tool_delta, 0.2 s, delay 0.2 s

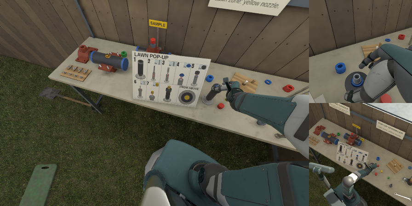R 365 501 384, -28 74 61, 91 0 41, 40, tips 15 8 124, 16 84 126, 6 44 65. Base. Camera 658, 0 88 48, 100 0 0

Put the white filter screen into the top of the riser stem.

R528532470498486487501t500500500i499501499m500500508 B500500500
